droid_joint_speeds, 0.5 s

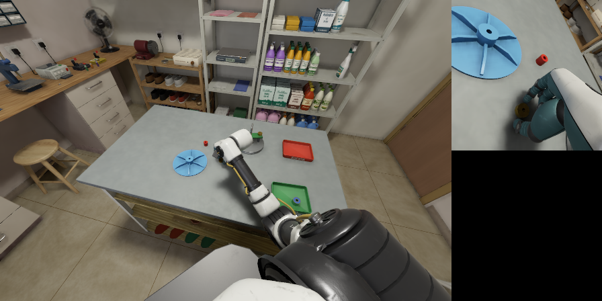R joints 15 19 103 20 -78 0, 513 -316 856, 0 0 -100, 100 8 0, 19, tips 16 23 124, 16 69 125, 7 44 64, -10 43 57, -22 42 51. Torso joints 358. Base. Head -33 45. Camera 74 -48 1460, 57 -38 -73, -54 -84 1

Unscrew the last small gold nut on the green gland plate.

[0.18, 0.13, 0.24, 0.13, -0.39, 0.13, 0.75, 0.000, 0.004, 0.000, -0.002, -0.003, 0.001, 0.000, 0.000, 0.015, 0.000, 0.001, 0.012, 0.000, -0.002, 0.007, 0.000, 0.000, 0.000, 0.000, 0.00, 0.00]
